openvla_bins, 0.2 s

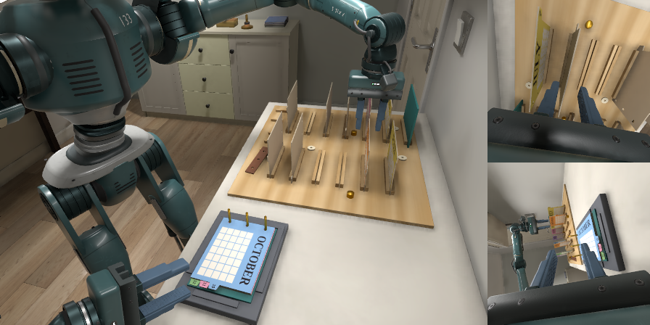R -95 176 498, 77 -21 60, -2 94 35, 40. L 293 -90 780, 6 83 55, -95 -12 28, 32. Base. Camera 521, -6 -83 -56

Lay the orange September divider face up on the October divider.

128 128 128 128 128 128 94 131 139 135 128 128 128 75 128 128 128
